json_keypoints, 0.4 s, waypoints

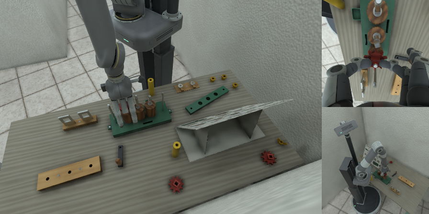R 331 215 166, 1 -2 -100, 52 85 -1, 18, tips 0 -22 158, 30 94 177, 0 19 160, -30 94 176. Base. Camera 540 627 781, -42 -38 -83, -67 74 0
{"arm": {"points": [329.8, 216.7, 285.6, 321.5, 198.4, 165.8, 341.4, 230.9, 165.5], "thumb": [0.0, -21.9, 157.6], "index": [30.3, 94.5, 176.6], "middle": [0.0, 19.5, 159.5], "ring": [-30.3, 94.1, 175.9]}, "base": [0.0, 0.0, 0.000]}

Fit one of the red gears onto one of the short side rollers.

{"arm": {"points": [330.1, 217.2, 264.3, 325.5, 205.5, 144.4, 337.6, 225.3, 144.2], "thumb": [0.0, -13.3, 153.6], "index": [30.3, 94.1, 176.8], "middle": [0.0, 5.5, 152.4], "ring": [-30.3, 94.2, 175.8]}, "base": [-0.2, 0.0, 0.000]}
